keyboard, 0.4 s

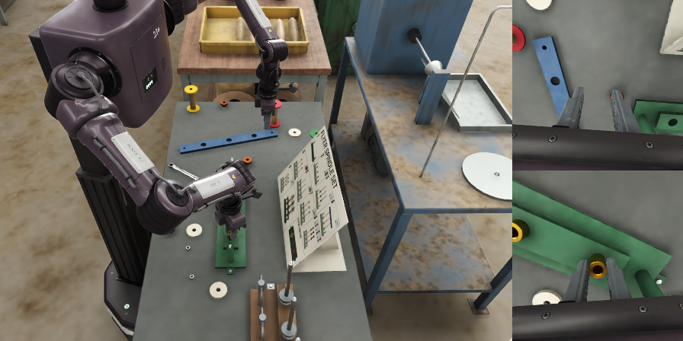R -59 1073 773, 0 100 -1, 52 0 -86, 21. L 56 967 1188, 1 100 0, 2 0 -100, 33. Base. Camera 1124, 1 72 70, 100 -2 0

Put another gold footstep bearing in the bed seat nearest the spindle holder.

R> f14 x21
